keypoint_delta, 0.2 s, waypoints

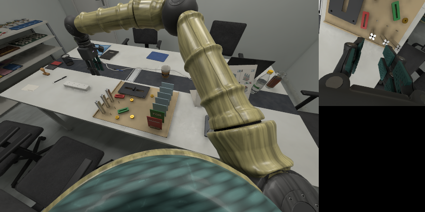R -383 411 619, 0 100 0, -16 0 -99, 42. Base. Head -15 51. Camera 710, 0 78 63, 100 0 0

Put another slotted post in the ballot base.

R500540500500500500500500500 B500500501 E500500
